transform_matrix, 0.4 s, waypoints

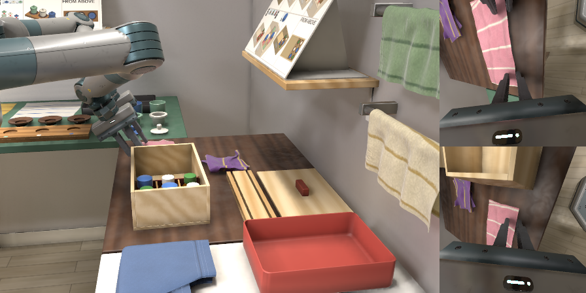R 482 147 22, 50 0 -87, -87 0 -50, 21. L 483 308 22, 50 0 -87, -87 1 -50, 20. Base. Camera 476 -1122 532, 18 92 -35, 98 -19 0
right matrix: -0.003 -0.867 0.498 0.482 -1.000 0.002 -0.003 0.147 0.002 -0.498 -0.867 0.022; gripper: 0.021
left matrix: -0.007 -0.866 0.499 0.483 -1.000 0.006 -0.003 0.308 0.000 -0.499 -0.867 0.022; gripper: 0.020
base: 0.000 0.000 0.000

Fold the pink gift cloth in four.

right matrix: -0.003 -0.867 0.498 0.493 -1.000 0.001 -0.004 0.147 0.002 -0.498 -0.867 0.028; gripper: 0.036
left matrix: -0.007 -0.867 0.498 0.494 -1.000 0.006 -0.004 0.307 0.001 -0.498 -0.867 0.028; gripper: 0.036
